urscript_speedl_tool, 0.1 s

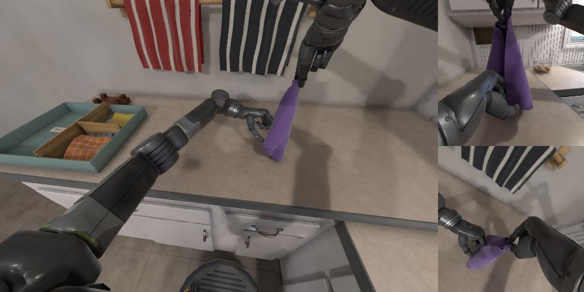R 211 153 403, 0 100 0, 38 0 93, 0, tips 4 47 121, 17 50 124, 7 45 63, -10 43 56, -22 42 51. L 172 338 401, 43 66 -61, -87 48 -11, 17, tips 15 -25 124, 16 -69 125, 6 -44 74, -10 -40 66, -21 -39 59. Base. Head 8 42. Camera 429, 0 69 72, 100 1 0

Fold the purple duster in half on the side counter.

speedl(in_tool([0.000, 0.000, 0.000, 0.00, 0.00, 0.00]), a=5) # right
rq_move(255) # right
set_thumb([0.000, 0.000, 0.000]) # right
set_index([0.000, 0.000, 0.000]) # right
set_middle([0.000, 0.000, 0.000]) # right
set_ring([0.000, 0.000, 0.000]) # right
set_little([0.000, 0.000, 0.000]) # right
speedl(in_tool([0.003, 0.000, 0.006, 0.00, 0.00, 0.00]), a=5) # left
rq_move(225) # left
set_thumb([0.000, -0.030, -0.010]) # left
set_index([0.010, 0.030, -0.010]) # left
set_middle([0.000, 0.000, 0.000]) # left
set_ring([0.000, 0.000, 0.000]) # left
set_little([0.000, 0.000, 0.000]) # left
set_base([0.000, 0.000, 0.00])
set_head([0.00, 0.00])
